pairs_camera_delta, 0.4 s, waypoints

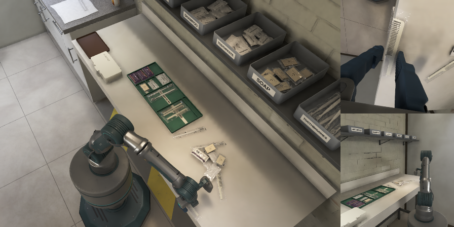R 104 437 1421, 13 51 85, 82 -53 19, 34. Base. Camera 1422, 0 -58 -81

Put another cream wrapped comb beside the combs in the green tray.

position x=-5 y=+4 z=-1 rotation rx=+11.6 ry=+14.9 rz=-10.6 | base forward=+0 left=+0 turn_left=+0.0
